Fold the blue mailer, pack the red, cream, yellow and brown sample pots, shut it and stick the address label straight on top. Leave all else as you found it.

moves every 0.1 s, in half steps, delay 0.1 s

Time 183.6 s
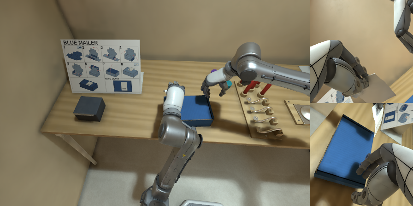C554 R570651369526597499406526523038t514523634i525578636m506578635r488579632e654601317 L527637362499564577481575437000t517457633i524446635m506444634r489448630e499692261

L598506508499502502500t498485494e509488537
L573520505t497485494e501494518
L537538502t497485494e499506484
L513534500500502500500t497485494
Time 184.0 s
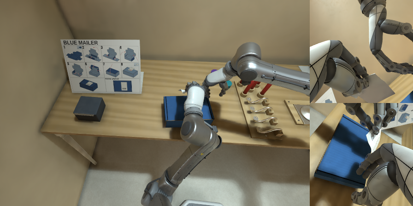C554 R570651369526597499406526523038t514523634i525578636m506578635r488579632e654601317 L543641363498564577480575437000t517457633i524446635m506444634r489448630e501691263

L503516497t497485494
L501502498t497485494
Lt497485494
Lt497486494i497512494
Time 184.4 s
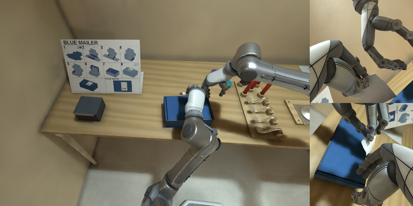C554 R570651369526597499406526523038t514523634i525578636m506578635r488579632e654601317 L543644364499564577479575437000t517457633i524446635m506444634r489448630e501692261

Lt497486494
Lt497485494
L499498497t497485495i499512495
Lt497485495
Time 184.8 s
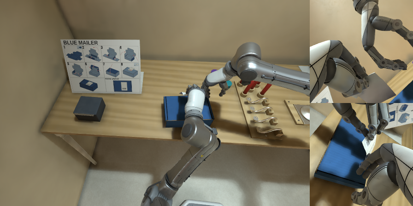C554 R570651368526597499406526523038t514523634i525578636m506578635r488579632e654601317 L543644363499564577479575437000t517457633i524446635m506444634r489448630e501692261

Lt496485495
Lt496485494
Lt496485494
L501500498501496498500t496485494m500505497e503500499
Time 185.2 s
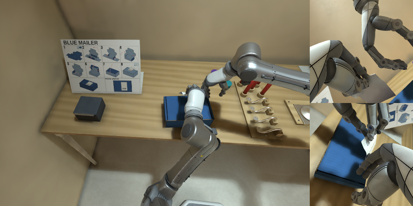C554 R570651368526597499406526523038t514523634i525578636m506578635r488579632e654601317 L543644363499564577479575437000t517457633i524446635m506444634r489448630e501692261

L499510497500486485500t496485494e514506489
L501520494502478472500t496485494e521510479
L502524486504482478500t496485494e506510472
L503526479504490486500t496485494e486506469
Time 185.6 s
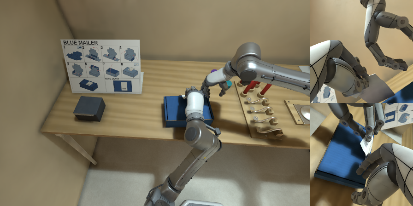C554 R570651368526597499406525523038t514523634i525578636m506578635r488579632e654601317 L543647362499564577498577436000t517457633i524446635m507444634r489448630e503694257

L502530477505496494500t496485494e471504467
L500530476505498498500t496485494e476504462
L500530476506500501500t496485494
L502530477506500501500t496485494
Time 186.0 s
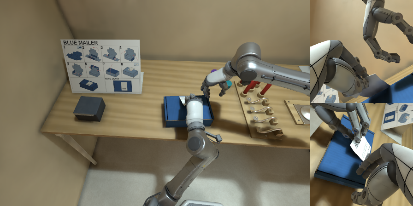C554 R570651368526597499406526523038t514523634i525578636m506578635r488579632e654601317 L543655357499560580501580440000t517457633i524446635m507444634r489448630e499695248

L501530478506500501500t496485494
L502526481506500501500t496485494
L501514487t496485494
Lt496485494
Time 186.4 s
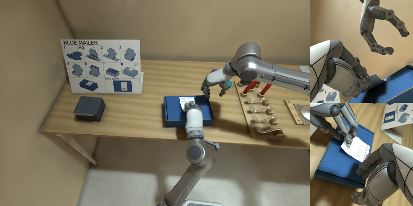C554 R570651368526597499406526523038t514523634i525578636m506578635r488579632e654601317 L543659354498557582501582443000t517457633i524446635m507444634r489448630e499696239

L501500498500502500500t496484494
Lt496484494
Lt496485494
R494500499499498502500 Lt496485494
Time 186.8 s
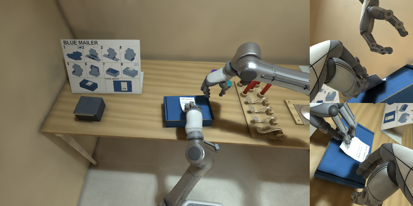C554 R570651369526597499406525523038t514523634i525578636m506578635r488579632e654601317 L543659354499557582501582443000t517457633i524446635m507444634r489448630e498696238

R466510502501492512500 L501502498500498500500t496484494
R438520506503486521500 L500506496t496484495
R426524508504484524500 L499508493500496500500t496484494
R426522508504484526500e459536503 L499508493t496484494e503502495
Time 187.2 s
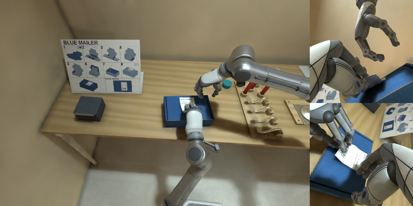C554 R556655370512599503401511513039t514523634i525578636m506578635r488579632e648607318 L543661353497558582502582443000t517457634i524446635m507444634r489448630e500697237

R427522506505484527500 L501508494500498500500t496485494e491500500
R430526508504486524500 L501508494500498500500t496485494e488498503
R444534503504490515500 Lt496485494e492498503
R463540498 Lt496485494
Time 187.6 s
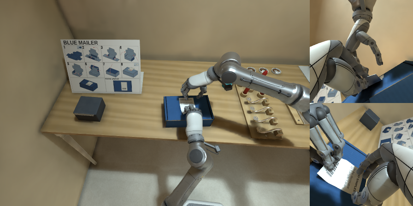C554 R543661372498600505400498505039t514523634i525578636m506578635r488579632e639614318 L543663352496558582503582443000t517457634i524446635m507444634r489447630e498696236

R483538499 Lt496485494r500501499
R495528497 Lt496485494i498511495
R499514497 Lt496485494
R502512496 Lt496485494
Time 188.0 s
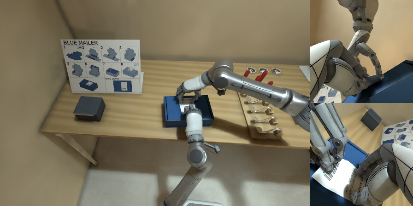C554 R540666372498600506400497504039t514523634i525578635m506578635r488579632e636617318 L543662352496557582503582443000t517457634i525446635m507444634r489448630e498696236

Lt496484494r500499500
Lt496484494
Rt500501501 Lt496484494
Lt496484494
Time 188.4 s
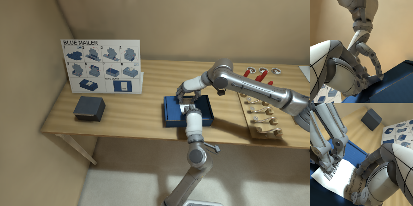C554 R540666372498600506400498504039t514523634i525578635m506578635r488579632e636617318 L543663352496558582503582443000t517457634i526446635m507444634r489447630e498696236

L502500501t496487495i497509496m500504498r500499501
Lt497490496i498507497m500503499
Lt497490496
Lt497489496i498507497
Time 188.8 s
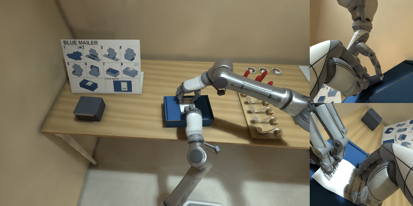C554 R540666372498600506400498504039t514523634i525578636m506578635r488579632e636617318 L543663352496558582503582443000t517458633i526446635m507444634r489446631e498696237

Lt497489496r500501500
Lt497489497
Lt499495499i499503499m500501500
Lt500500499i501500500m500500499r500499500
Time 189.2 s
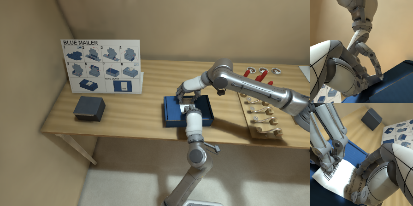C554 R540666372498600506400498504039t514523634i525578636m506578635r488579632e636617318 L543663352496558582503582443000t517458634i525446635m507444635r489446631e498696237

Rt500501500 Lt500501500m500499500
Li500499500r500498500
Lt500501500m500498500r500498500
Lt500502500i500498500m500498500r500497500
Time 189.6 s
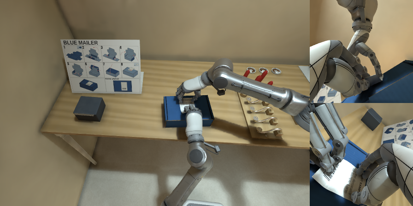C554 R541666372498600506400498504039t514523634i525578636m506578635r488579632e636617318 L543663352496558582503582443000t517459634i525445635m507443634r489444631e498696237

Lt499506500i500494500m500494500r500494500
Lt499508500i500489501m500492501r500491500
Lt499509500i500491500r500491500
Lt499507500
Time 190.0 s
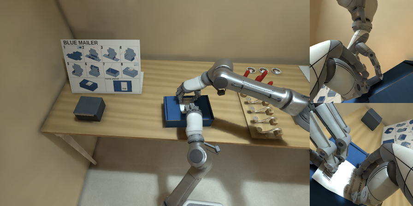C554 R541666372498600506400498504038t514523634i525578636m506578635r488579632e636617318 L543663352496558582503582443015t516467634i525436636m507435635r489436631e498696237

Lt499505500
Li499499500
L501498498t500501500
hold
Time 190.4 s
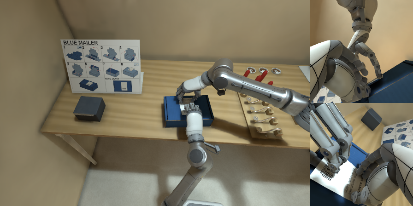C554 R541666372498600506400498504038t514523634i525578636m506578635r488579632e636617318 L543663353496558582503582443020t515471634i525434635m507434635r489433631e498696237

Lt500499501
Lt500498501
Ri501500499
Lt500498500
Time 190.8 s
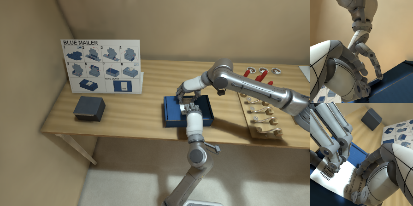C554 R541666372498600506400498504038t514523634i525578635m506578635r488579632e636617318 L543663352496557582503582443019t515470635i524434635m507434635r489433631e498696237

Lt500498500
Ri499500501
Ri499500501 L501498494t500498500
L501496483
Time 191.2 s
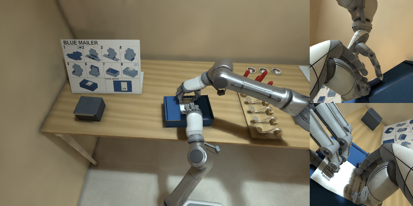C554 R540666372498600506400498504038t514523634i525578635m506578635r488579632e636617318 L543663352496558582503582443017t516467635i524434635m507434635r489433631e498696236

L502496477
Rt500499500 L501494474
L500496480t500501499
hold
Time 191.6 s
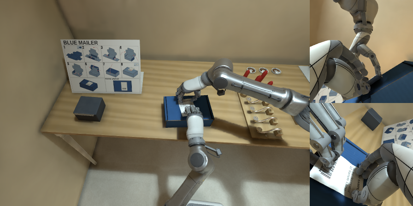C554 R540666372498600506400498504036t515526634i525578635m506578635r488579632e636617318 L543662348496557582503582443016t516466634i524434635m507434635r489433631e498697233

R503512499499500502500t499496501
Lt500499500
Rt499496501
Rt499495501 L501498498
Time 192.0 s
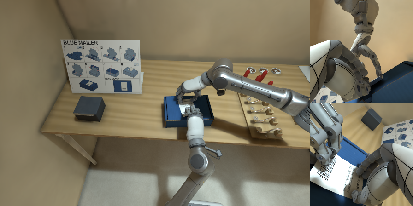C554 R540666372498600506400498505036t515526634i525578635m506578635r488579632e636617318 L543662348496557582503582443016t516466634i524434635m507434635r489433631e498697232

R503510499 Lt500499500
R504508500499504502500t499494501
R509504500499508502500
R512504499501510503500t499493501
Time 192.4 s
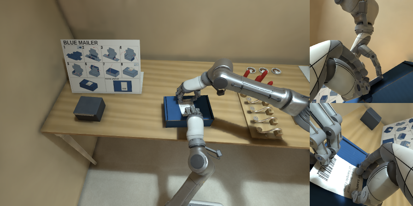C554 R541666372498600505400498507036t514525634i525578636m506578635r488579632e637617318 L543662348496558582503582442015t516465634i524434635m507434635r489433631e498697232

R514504498501510503500
R517504497499512502500t499493501
R512504497500512500500
R508504497
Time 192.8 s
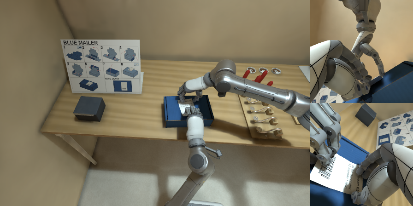C554 R543666372499600506401498516038t514523634i525578636m506578635r488579632e640618317 L543662348496558582503582443015t516465634i524434635m507434635r489433631e498697232

hold
hold
L503502503502496501500e497498512
L504502506502494501500e495498520
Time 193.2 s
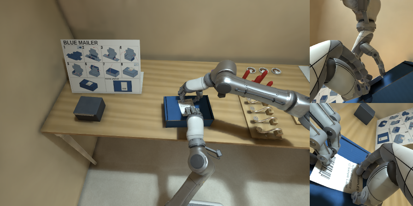C554 R543666372498600506401498516039t514523634i525578636m506578635r488579632e641618317 L543662348495557582504582443015t516465634i524434635m507434635r489433631e498697233

L503500508500494500500e498498523
L503500508500492500500e500498524
L504502506500492500500
L504502506500494500500
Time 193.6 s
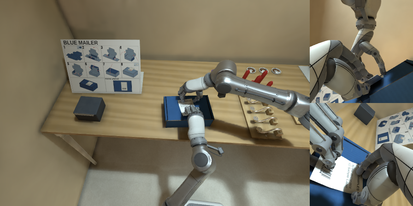C554 R543666372499600506401498516039t514523634i525578636m506578635r488579632e641618317 L543663350491557582507582443015t516465634i524434635m507434635r489433631e498696237

L503498503500496500500
L502498501
hold
hold
Li500501500m499501500
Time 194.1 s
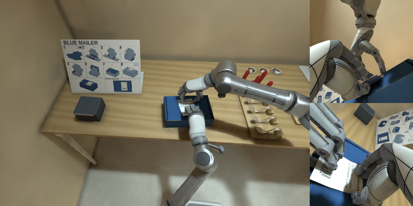C554 R543666372499600506401498516039t514523634i525578636m506578635r488579632e641618317 L543663350490557581508582443015t516465634i524434635m507435635r489433631e500697238

Lt501497500i500504500m499505500r500504501
hold
Lt501497500i500504500m500505500r500505500
Ri501499499 Lt500497500i500504500m500505500r500506500
Li500504500m500505500r500506500
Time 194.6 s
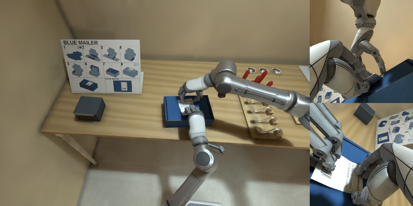C554 R543666372499600506401498516038t514523634i525577635m506578635r488579632e641618317 L543663350490557581508582443004t517461634i525440635m506442635r489440632e500696238

Lt500497501i500505500m500505500r500505500
Ri499501501 Lt500497500i500505500r500504500
Ri499501501 Lt501496500
Lt501494500m500501500
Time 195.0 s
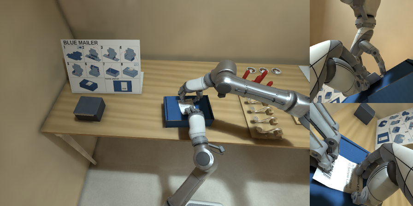C554 R543666372499600506401498516039t514523634i525578635m506578635r488579632e641618317 L543663350490557581508582443000t517460635i525444636m506444636r489445632e500696238

hold
Lt501492497i499505498m500503498r500503500
Lt502485493i498510496m500507496r500504500
R505500498 Lt502479490i497513494m500509495
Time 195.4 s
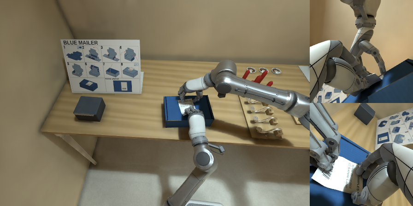C554 R543666372499600506401498516039t514523634i525578636m506578635r488579632e641618317 L543663350490557581508582443000t517458635i525445635m506444636r489447632e500696238

R515486496498502499500 Lt502479491m499507496
R527470495498502495500 Lt502479492m499507497r500504498
R544470490498504486500t500501500 Lt502479492i498511496
R561484486497506479500t501504500 Lt502480492
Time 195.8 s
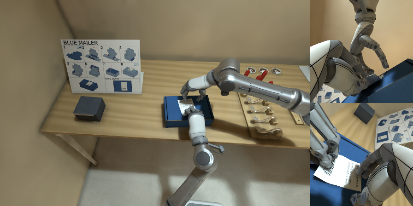C554 R549662371504600505402503518043t513519635i525578636m506578635r488579632e644614317 L543663351490557581508582443000t517457634i524446635m506445635r489449632e500697238

R568492485496506476500 Lt502480492
R570492486495504478500e528466502 Lt502480492
R566498486495504478500 Lt502480492
R557504487494506480500 Lt502480492i497511495
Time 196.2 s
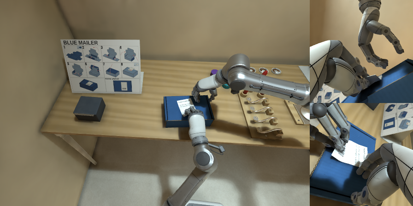C554 R566661368522597501405522522039t514523635i525578636m506578635r488579632e652608317 L543663351490557581508582443000t517457634i525446635m506446635r489450631e500697238

R533516491495504487500 Lt502480492r500501499
R512524497 L500498500t502480492
R503516499 L500488504t501480492
R501504498 L498478510497500501500t501480492
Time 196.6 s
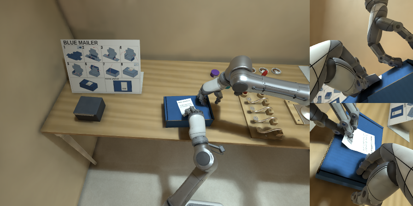C554 R568664367526597499406525523039t514523635i525577635m506578635r488579632e653609317 L543661351489557581508582443000t517457634i523445635m506446635r489450630e500697239

L498476514t501480492
L500476515498500499500t501480492
L499476517496500498500t501480492i499512495r500501500e499494541
Ri501502500 L498476519t501480492e493490549
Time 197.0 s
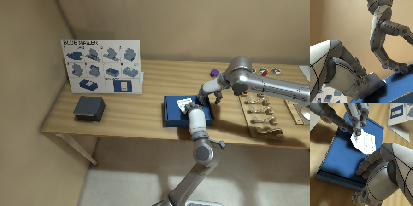C554 R568664367526597499406525523039t514523635i524577635m506578635r488579632e653609317 L543657354490559580508580441000t517457634i524445635m506446635r489451630e501696246

L498476519496500500500t501480492e497490545
L499476517496500500500t501481492e506492540
L500474515496500500500t501481492e508492539
Ri500502501 L500476515496500500500t500487496i497508497m500504498e509492537
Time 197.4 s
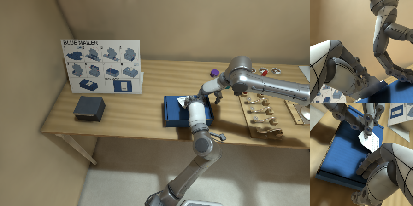C554 R568664367526597499406525523039t514523635i525577635m506578635r488579632e653609317 L542652359490562578508578438000t517456634i526446635m506446635r489451630e501694254

L499476517496500498500t500487496e507490536
Ri500503501 L498476519496502498500t500487496
L498476519496502500500t500487495i498509496
L499476517494502499500t500487495
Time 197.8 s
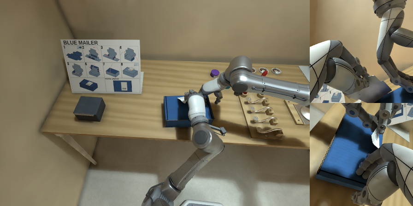C554 R568664367526597499406525523039t514523635i525577635m506578635r488579632e653609317 L542647364491565575508576435000t517457634i525445636m507446636r489451630e502692262

L500474513496504500500t500487495
L500472509497506501500t500487495
L501470503498508499500t500487495
R501502498501500498500i501504500 L503472497498508499500t500487495
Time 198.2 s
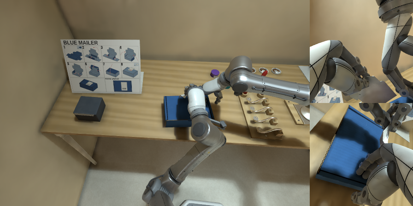C554 R568664367526597499406525523039t514523635i525577635m506578635r488579632e653609317 L542642365495567574505574433000t517457634i526445635m507446636r489451630e502689269

L504482495t500487496
Ri501504501 Lt500487496
Lt500487496
Ri501504501 Lt500487495
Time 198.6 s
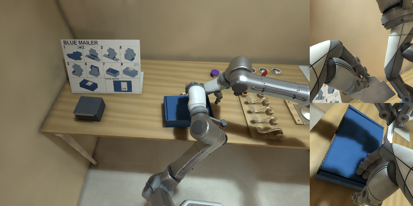C554 R568664367526597499406526523039t514523635i525577635m506578635r488579632e653609317 L542640365496567574504574433000t517457634i526445635m507446636r489451630e502689270

R501500498 L499502497502502501500t500487495
R503492497 L500516496506512507500t500487495
R503484497i500505501 L502530490508522512500t500487495
R503476497i500501500 L502536486505516509500t500486495i497509496
